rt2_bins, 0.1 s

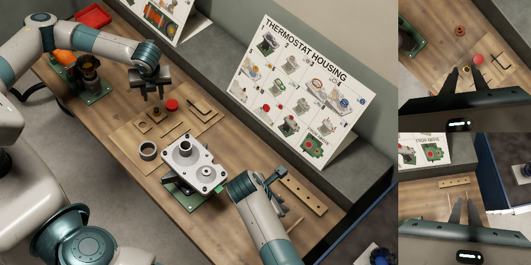R 572 -369 1009, 49 -19 -85, -37 -93 0, 18. L 595 203 952, 13 16 -98, 80 -61 1, 40. Base. Camera 32 -588 2234, 38 38 -84, 71 -70 0

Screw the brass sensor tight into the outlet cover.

0 129 123 124 127 124 134 220 128 126 124 121 131 146 174 128 128 128
